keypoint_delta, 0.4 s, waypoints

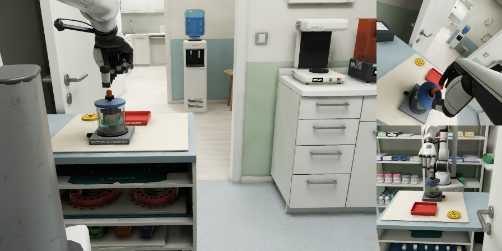R -255 211 1023, -1 100 8, -4 -8 100, 8, tips 24 46 155, 25 88 157, 9 62 105, -14 57 94, -30 55 85. Base. Camera 397, 0 32 95, 100 1 0

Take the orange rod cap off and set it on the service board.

R500535499500501497500500506t500500500i500500500m500500500l500500499 B500500500
